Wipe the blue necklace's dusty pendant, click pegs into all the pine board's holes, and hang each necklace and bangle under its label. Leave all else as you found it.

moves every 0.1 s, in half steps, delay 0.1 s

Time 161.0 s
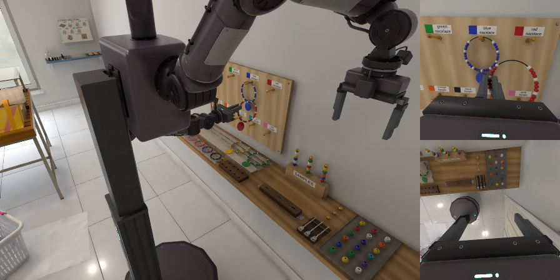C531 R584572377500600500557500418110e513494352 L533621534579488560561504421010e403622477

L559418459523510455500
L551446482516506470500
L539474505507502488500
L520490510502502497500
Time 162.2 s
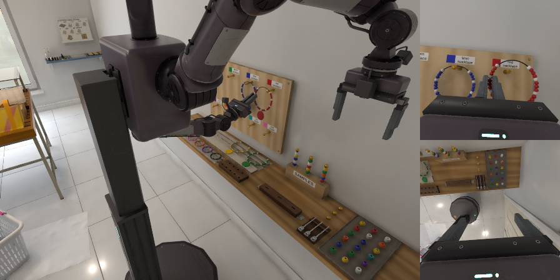C531 R584572377500600500557500418110e512493352 L549606529575458551557500418010e420625480

L538504530
L532512524
L515524514
L502524504500500500517
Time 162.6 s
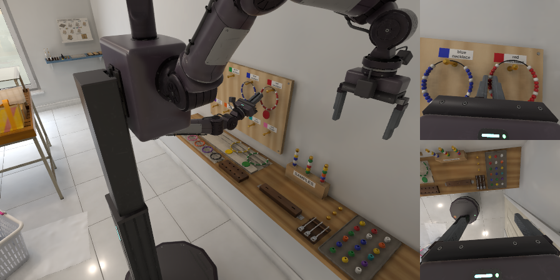C531 R585572377500600500557500418110e512493352 L557608535575458551557500418010e429624483

hold
hold
hold
hold
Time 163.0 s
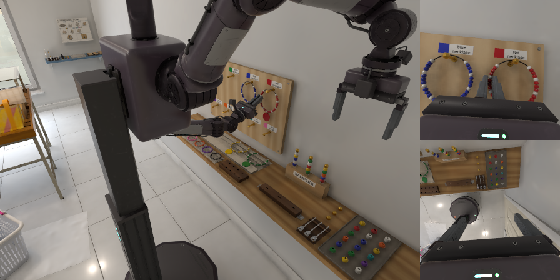C531 R584572377500600500557500418110e512493352 L557611535575458551557500418014e430624483

L499500502
hold
hold
hold
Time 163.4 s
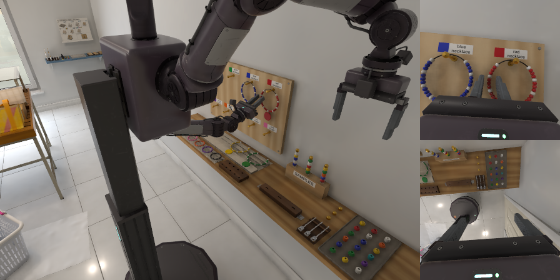C531 R585572377500600500557500418110e512493352 L558611535575458551557500418027e430624483

hold
hold
L494498501
hold
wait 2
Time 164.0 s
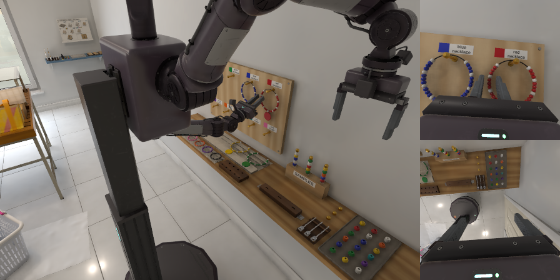C531 R584572377500600500557500418110e512493352 L557611535575458551557500418027e430624483

L470498484
L445506468498500503495
L432532477488498516500
L431558497478498529500
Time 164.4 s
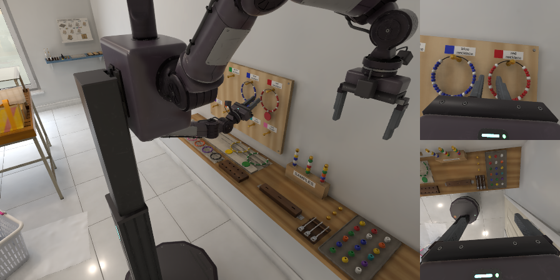C531 R585572377500600500557500418110e512493352 L550613531576461552557500418027e424624481

L449580522472498537500
L471592543469496542500
L482596552467496546500
L480596551466496547500
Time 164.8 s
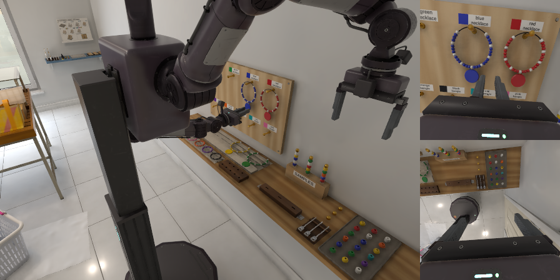C531 R584572377500600500557500418110e512493352 L540631537581497559559499419022e411624477

L476594546467496546500
L473592544467498546500
L470592545467500546500
L470594545467500546500
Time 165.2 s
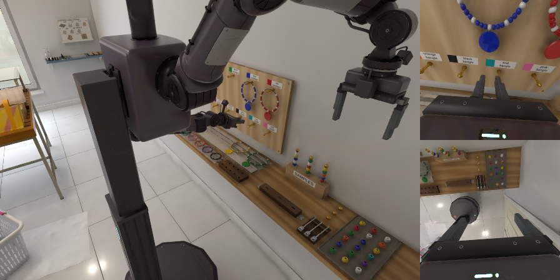C531 R584572377500600500557500418110e512494352 L536652547573539556560500420022e412624480

L473594544467502546500
L474592543465504544500
L470588540466504543500
L472582534471506539500
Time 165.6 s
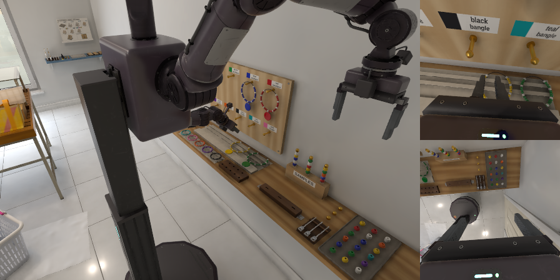C531 R585572377500600500557500418110e512494352 L530673557554574540559501419022e420625489

L479568522480504525500
L488550512489500514500
L493526503
hold
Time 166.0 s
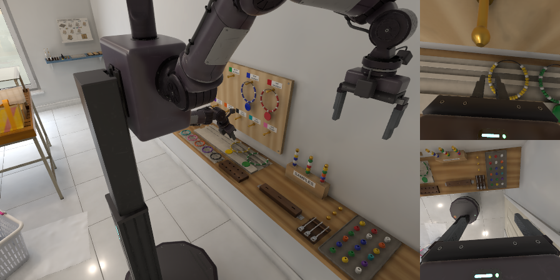C531 R585572377500600500557500418110e512494352 L527687562541587528557500418022e430623495

hold
hold
L504518505
L512536507
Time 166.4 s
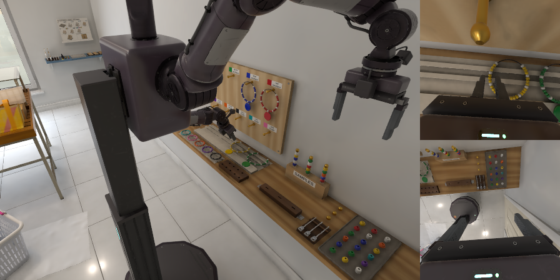C531 R584572377500600500557500418110e512494352 L527688562541587529557500418022e430623496

L514538508
L507532507
L502518504
hold
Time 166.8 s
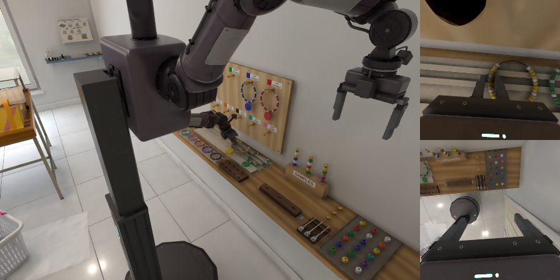C531 R585572377500600500557500418110e512494352 L530696563541587529557500418022e435622499

L497500501
L497500501500502500479
hold
hold
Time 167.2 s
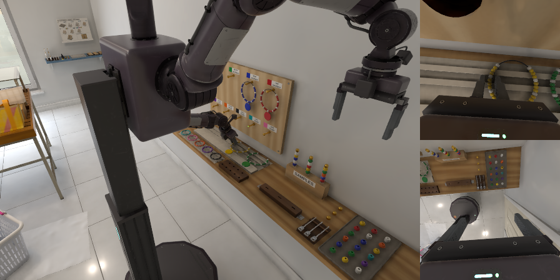C531 R584572377500600500557500418110e512494352 L530696563541587528556500417022e435622499

hold
hold
hold
hold
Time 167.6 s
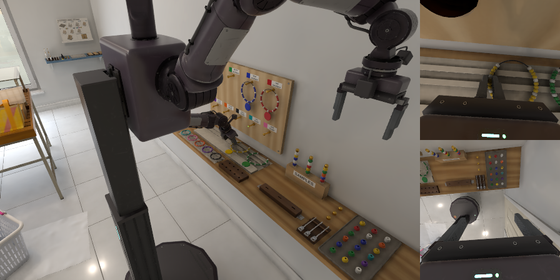C531 R584572377500600500557500418110e512494352 L530696563541587528556500417010e435622499

hold
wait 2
L489476495
L474454484502500497500
L450452467501506491500
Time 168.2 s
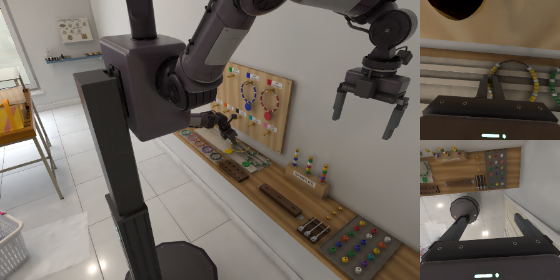C531 R585572377500600500557500418110e512494352 L529694563541587528556500417009e433622498

L423460457501514487500
L417448482508516476500
L428430517513514468500
L443420550515512465500
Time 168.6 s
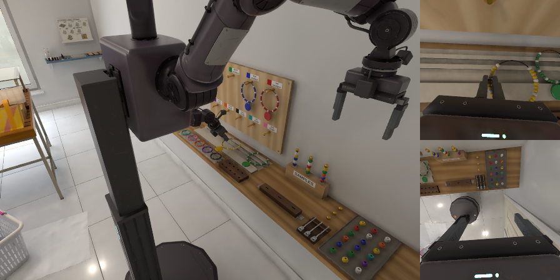C531 R584572377500600500557500418110e512494352 L515683557552581527550497413009e416625486

L459416571517508461500
L465412579520506460500
L463410578522504460500e486498519
L459408578522500460500
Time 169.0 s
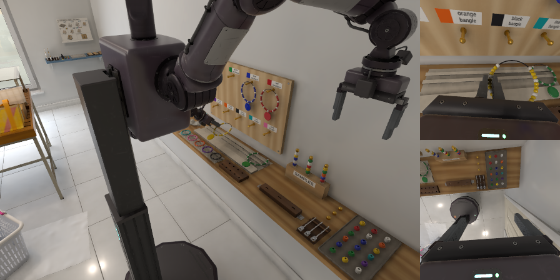C531 R585572377500600500557500418110e513494352 L505665570574559533543496410009e408624486

L458408575525498459500
L458408575525496459500
L456408574525494459500
L455406576526492457500
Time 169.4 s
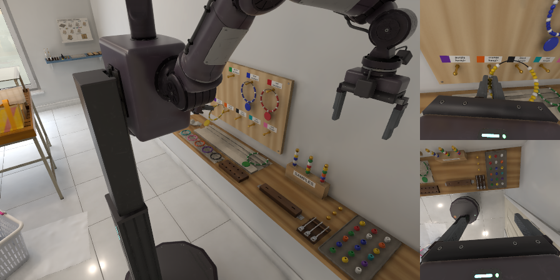C531 R584572377500600500557500418110e512494352 L496645587587527541543500410009e406623490

L454404575526490455500
L450404573526488455500
L451404571525488456500
L459408571522488457500
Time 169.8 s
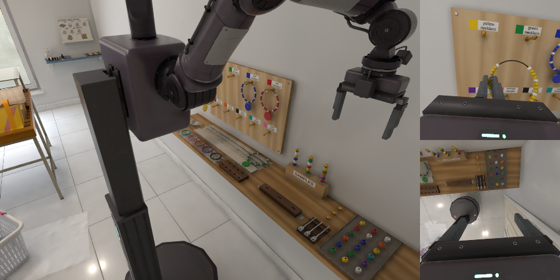C531 R584572377500600500557500418110e513494352 L486624604586488549550502413009e407623497

L472420568519488462500
L497448554513492475500
L516476538507496488500
L513490517
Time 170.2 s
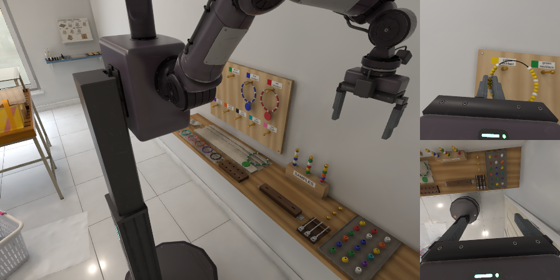C531 R584572377500600500557500418110e513494352 L481608619575459551556500417009e414621509

L502496504
hold
hold
hold
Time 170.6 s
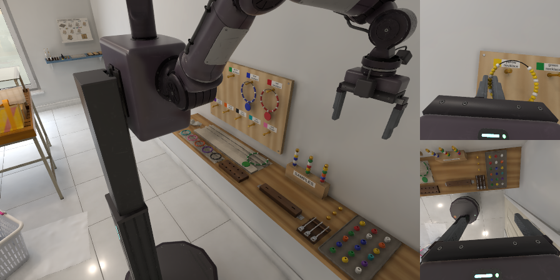C531 R584572377500600500557500418110e512494352 L483606621574457551557500418009e415620511

hold
L501500498
hold
L499498497
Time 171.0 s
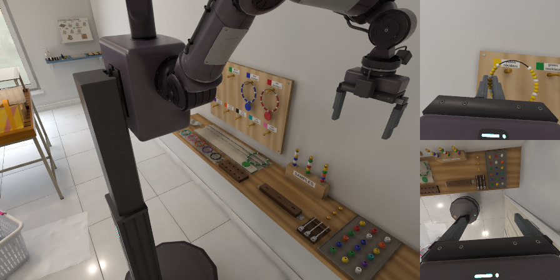C531 R584572377500600500557500418110e512494352 L483607621574457552557500418009e415620511

hold
hold
hold
L514500511
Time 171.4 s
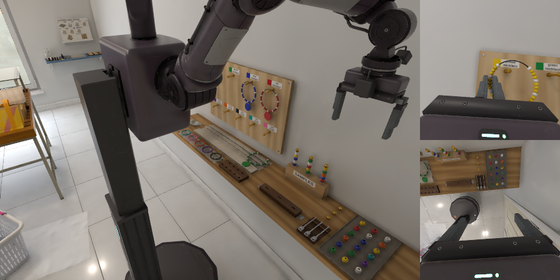C531 R584572377500600500557500418110e512494352 L483607621574457551557500418009e415620511

L531500522
L540502527
L538508526
L524518517
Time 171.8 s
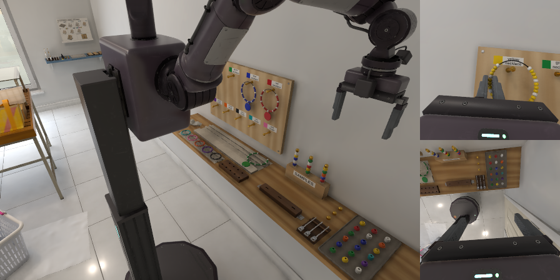C531 R584572377500600500557500418110e512494352 L491607626574457551557500418009e418618516

L509526508500500500517
L499518502
hold
hold
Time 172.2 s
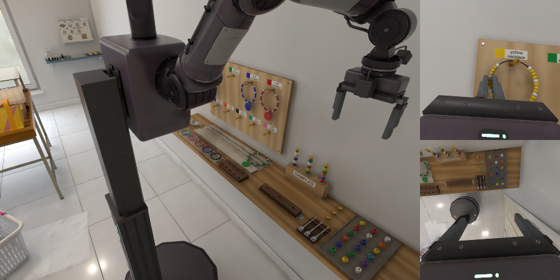C531 R584572377500600500557500418110e512494352 L493611628574457551557500418009e420615521

hold
hold
hold
hold
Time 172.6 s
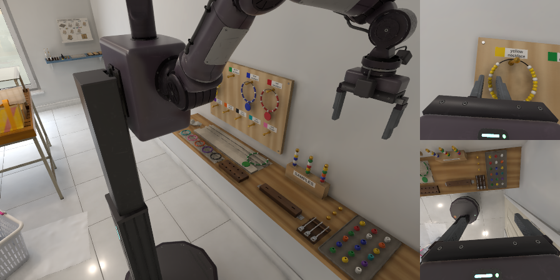C531 R584572378500600500557500418110e512494352 L493612628574457551557500418026e420615521

hold
hold
hold
L499496497
hold
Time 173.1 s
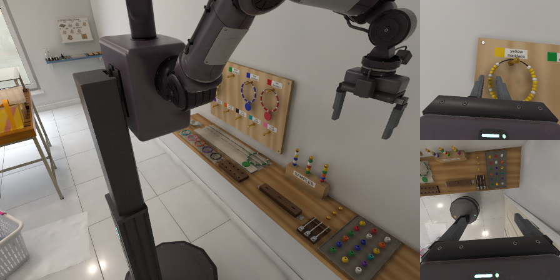C531 R584572377500600500557500418110e512494352 L493612628574457551557500418026e420616521

hold
hold
L474498481
L453502459498502503495e479524454
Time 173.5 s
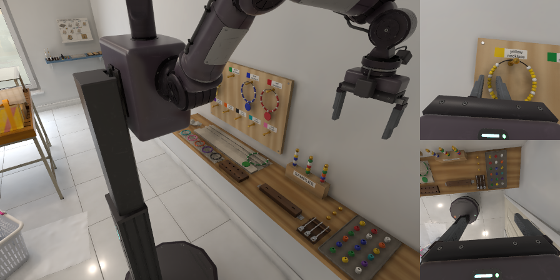C531 R584572377500600500557500418110e512494352 L493611628574457551557500418026e420616521

L460522431492508516500e467528435
L486540412489512529500
L521556409484514537500
L553566415480514544500
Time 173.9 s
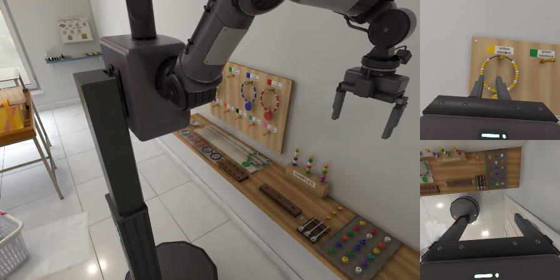C531 R584571377500600500557500418110e512494352 L486616614581470549553502415022e413621507

L567570419477512545500
L565570418477510545500
L560570417475506544500
L558568418474504543500
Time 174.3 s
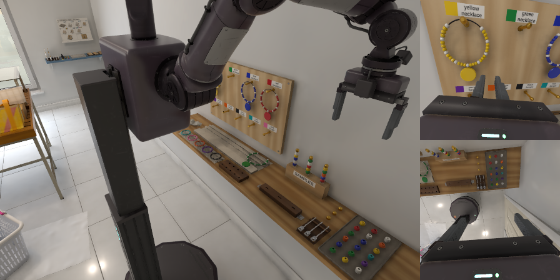C531 R585572377500600500557500418110e513494352 L500632595590507543543504410021e409623496

L558568418472502541500
L558568418473500540500
L559568419475498536500e538504477
L558566421476498535500e543504477
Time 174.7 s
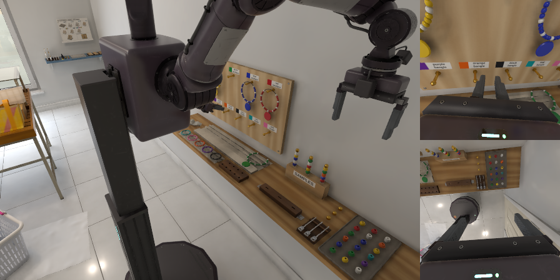C531 R584572377500600500557500418110e512494352 L513647577582543537542499409021e412624489

L558564418477496533500
L557562420480494532500
L557560420485492528500
L557560420486492527500
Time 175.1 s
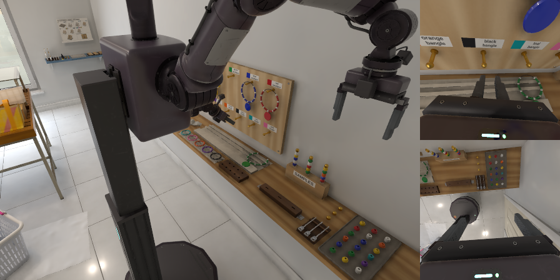C531 R585572377500600500557500418110e512494352 L527662559567568530545494411021e421625485

L556558422490492524500
L557556423494492522500
L554558428496490518500
L549554436498490515500
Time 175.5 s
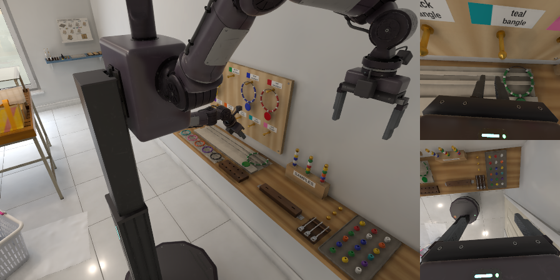C531 R584572377500600500557500418110e512494352 L540675541551581527552497414021e430624488

L531548458498494511500
L514540478497498508500
L503522492
hold
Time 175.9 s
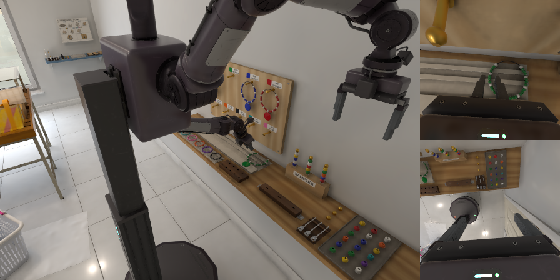C531 R585572377500600500557500418110e512494352 L548687531542586528556500417021e440622490

hold
hold
hold
hold
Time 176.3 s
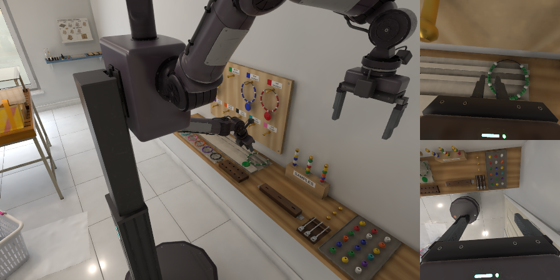C531 R584572377500600500557500418110e512494352 L548687531541587528556500417021e441622490

hold
L498500503
hold
L497498501
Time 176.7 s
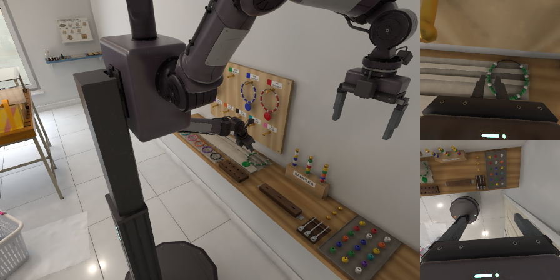C531 R585572377500600500557500418110e512494352 L549687531541587528556500417021e441621490

hold
hold
L502516504
L507534507
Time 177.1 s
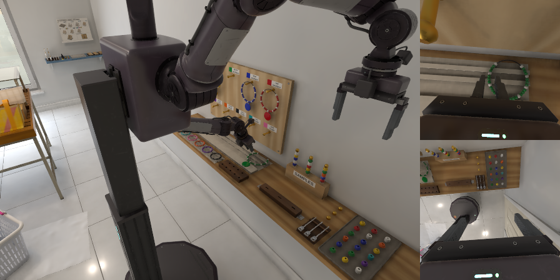C531 R584572377500600500557500418110e512494352 L549688531542586528556500417021e441621490

L509538508
L509534508
L501520506
hold
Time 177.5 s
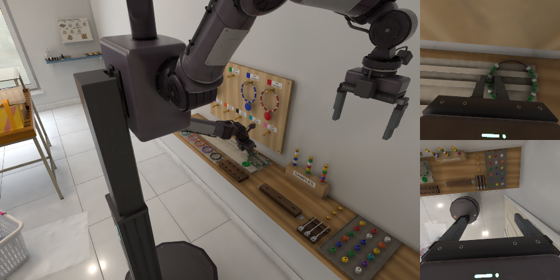C531 R585572377500600500557500418110e512494352 L551696533541587528556500417021e446620491

L496498500
L496498500500500500479
hold
hold
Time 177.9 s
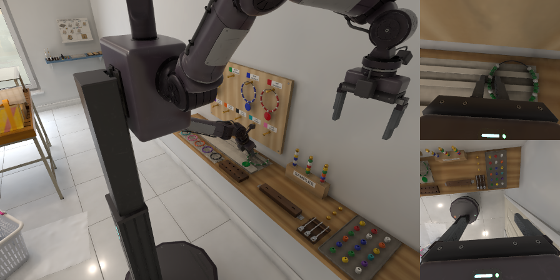C531 R584572377500600500557500418110e512494352 L551696533542586528556500417021e446619491

hold
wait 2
L497498501
hold
hold
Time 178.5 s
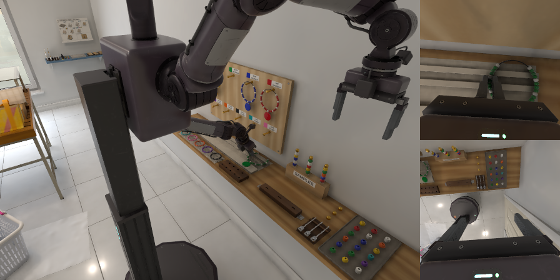C531 R584572377500600500557500418110e512494352 L551696533542586528556500417010e446619491

L488474493
L474452484499502497500
L447454467498508492500
L423460457496516488500
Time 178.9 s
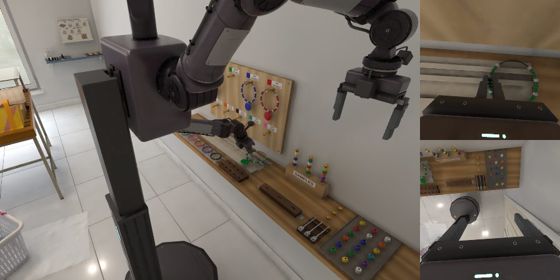C531 R585572377500600500557500418110e512494352 L547690530543586527555499416010e441621490

L418448480501518479500
L428430514506514468500
L444420548509510463500
L460414569513508461500
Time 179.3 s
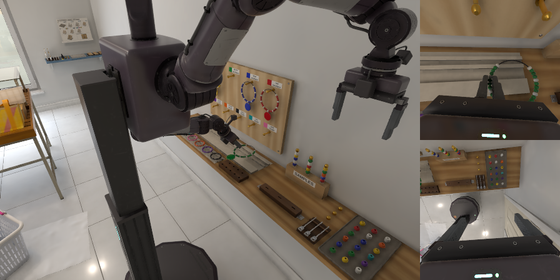C531 R584571377500600500557500418110e512494352 L531677528561576523544492410010e417625481

L466412578516504458500
L465410579519498458500
L462408580522494457500
L459406578523492455500
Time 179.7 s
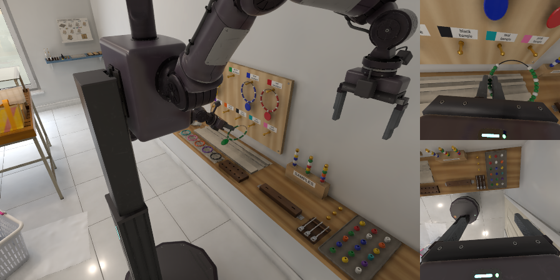C531 R585572377500600500557500418110e513494352 L523658545581550531540491409010e405623479

L457406577526490455500
L456406579527488456500
L454406578529486457500
L453406577529486457500
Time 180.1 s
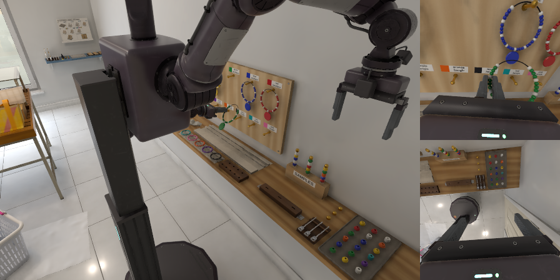C531 R584572377500600500557500418110e512494352 L514637563589514544545495411010e399622480

L449404574529486457500
L450404573529486457500
L459410571530486460500
L471420569527488465500
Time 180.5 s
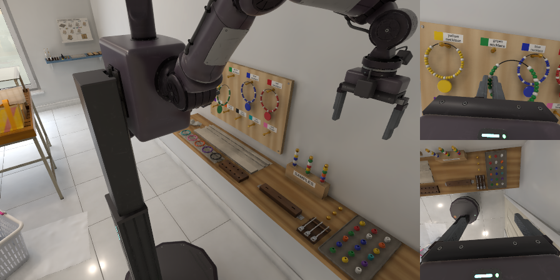C531 R584572377500600500557500418110e513494352 L504616579582475552553499415010e400622482

L496448556517494476500
L515474540507498488500
L513490520502498497500
hold
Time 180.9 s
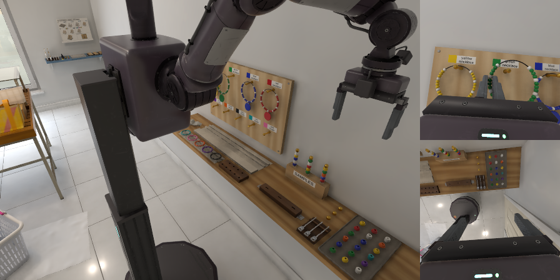C531 R585572377500600500557500418110e513494352 L505606590575457551556500417010e407624491

hold
hold
hold
hold
